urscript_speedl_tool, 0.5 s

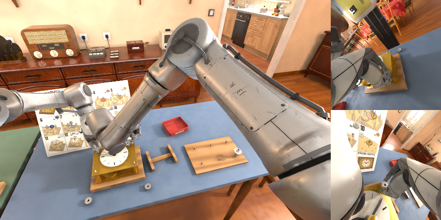R -151 538 478, 2 100 3, 50 -4 86, 9, tips 15 32 134, 17 67 135, 7 47 76, -11 43 68. L -289 539 437, 1 100 -3, -55 3 83, 8, tips 16 -33 134, 16 -67 135, 7 -47 76, -11 -43 68. Base. Camera 636, 0 61 79, 100 0 0

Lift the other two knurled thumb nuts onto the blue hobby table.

speedl(in_tool([0.000, -0.001, -0.001, 0.00, 0.07, -2.10]), a=5) # right
rq_move(255) # right
set_thumb([0.002, 0.004, -0.004]) # right
set_index([0.002, -0.005, -0.002]) # right
set_middle([0.000, 0.000, -0.007]) # right
set_ring([0.000, 0.003, -0.009]) # right
speedl(in_tool([0.000, -0.001, 0.001, 0.00, -0.06, -2.12]), a=5) # left
rq_move(255) # left
set_thumb([0.000, 0.000, 0.000]) # left
set_index([0.000, 0.000, 0.000]) # left
set_middle([0.000, -0.001, -0.010]) # left
set_ring([0.000, -0.002, -0.008]) # left
set_base([0.000, 0.000, 0.000])
